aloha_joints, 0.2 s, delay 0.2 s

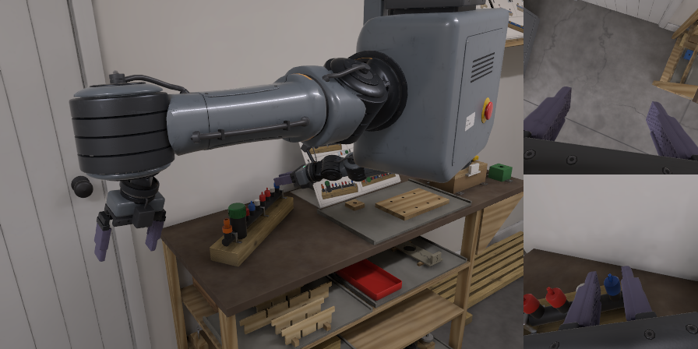R joints 0 38 -22 95 3 -15 -143, 598 -304 124, 92 16 -35, 17 -99 0, 28. L joints 124 82 -129 127 -75 -19 -58, 407 433 269, 31 15 -94, -15 -97 -21, 94. Torso joints 754. Base. Camera -290 824 692, 61 -71 -36, -77 -64 -5
[2.158, 1.428, -2.259, 2.216, -1.317, -0.330, -1.009, 1.00, 0.000, 0.655, -0.392, 1.654, 0.045, -0.263, -2.492, 0.30, 0.754, 0.000, 0.000, 0.000]

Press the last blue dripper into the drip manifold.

[2.157, 1.426, -2.259, 2.216, -1.315, -0.330, -1.008, 1.00, 0.011, 0.792, -0.299, 1.878, -0.293, -0.595, -2.216, 0.95, 0.754, 0.000, 0.000, 0.000]
